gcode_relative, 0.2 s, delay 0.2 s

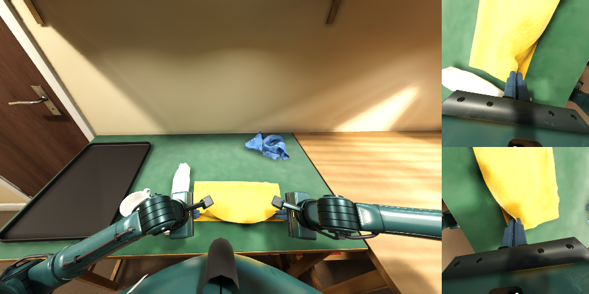R 350 -191 828, 43 19 -88, 90 -9 42, 2. L 353 83 825, 43 -22 -88, -90 -9 -42, 2. Base. Head 0 40. Camera 114 0 1311, 77 0 -64, 0 -100 0

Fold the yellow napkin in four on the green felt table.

T1 G91 G1 X-0.6 Y0.4 Z-0.3 A0.0 B0.0 C0.0 S0.2
T2 G91 G1 X0.1 Y0.2 Z-0.7 A0.0 B0.0 C0.0 S0.5
